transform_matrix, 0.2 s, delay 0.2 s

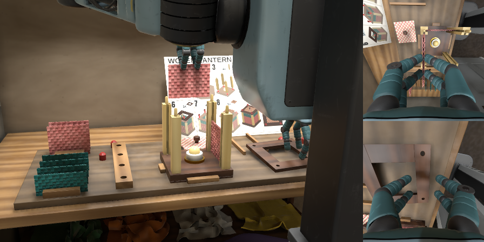R 350 -114 69, 2 0 -100, -98 -19 -2, 46, tips 19 -31 131, 19 31 131, -19 31 131, -19 -31 131. L 447 170 285, 0 0 -100, -100 -7 0, 0, tips 18 7 130, 19 -7 130, -19 -7 131, -19 7 130. Base. Camera -502 333 414, 95 -14 -28, -15 -99 0
right matrix: 0.187 -0.982 0.022 0.350 -0.982 -0.187 0.002 -0.114 0.002 -0.023 -1.000 0.069; gripper: 0.046; thumb: 0.019 -0.031 0.131; index: 0.019 0.031 0.131; middle: -0.019 0.031 0.131; ring: -0.019 -0.031 0.131
left matrix: 0.070 -0.998 -0.004 0.447 -0.998 -0.070 0.000 0.170 -0.001 0.004 -1.000 0.285; gripper: 0.000; thumb: 0.018 0.007 0.130; index: 0.019 -0.007 0.130; middle: -0.019 -0.007 0.131; ring: -0.019 0.007 0.130
base: 0.000 0.000 0.000

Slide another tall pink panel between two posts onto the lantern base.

left matrix: 0.061 -0.998 0.000 0.447 -0.998 -0.061 0.007 0.170 -0.007 0.000 -1.000 0.274; thumb: 0.018 -0.006 0.124; index: 0.019 0.013 0.119; middle: -0.019 0.013 0.119; ring: -0.019 -0.012 0.119
